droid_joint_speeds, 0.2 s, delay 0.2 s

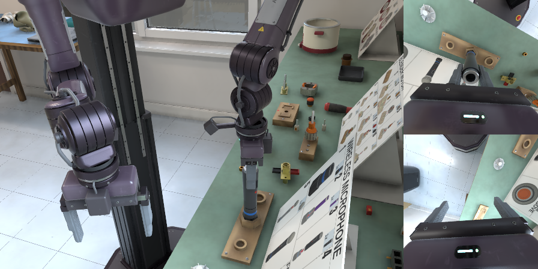R joints -5 -7 23 112 -16 -105 32, 392 -320 1010, 0 1 -100, 64 76 0, 110. L joints 84 6 -131 87 -48 -4 -145, 403 29 930, 0 0 -100, -69 73 0, 37. Torso joints 946. Base. Camera 867 -514 1491, -64 56 -52, 68 73 -6

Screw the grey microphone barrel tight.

[0.00, 0.00, 0.00, 0.00, 0.00, 0.00, 0.00, 0.00, 0.00, 0.00, 0.00, 0.00, 0.00, 0.00, 0.00, 0.53, 0.000, 0.000, 0.000, 0.00]
